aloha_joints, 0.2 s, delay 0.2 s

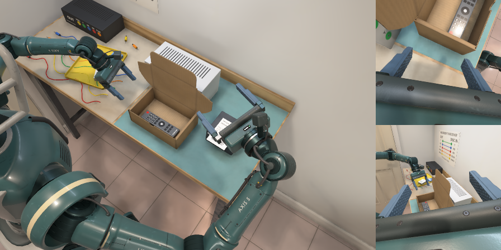R joints 48 58 -4 87 -46 82 -62, 471 -308 415, 27 96 -7, 93 -24 27, 110. L joints 66 55 -71 111 -94 58 -19, 475 129 105, 24 -54 -80, -93 -36 -4, 92. Torso joints 378. Base. Camera 95 -535 1002, 39 35 -85, 68 -74 1
[1.155, 0.953, -1.246, 1.930, -1.642, 1.017, -0.326, 0.84, 0.835, 1.005, -0.073, 1.519, -0.802, 1.424, -1.074, 1.00, 0.378, 0.000, 0.000, 0.000]

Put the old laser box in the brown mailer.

[1.043, 1.223, -1.169, 1.925, -1.469, 0.911, -0.498, 0.84, 0.835, 1.005, -0.073, 1.518, -0.802, 1.424, -1.074, 1.00, 0.378, 0.000, 0.000, 0.000]
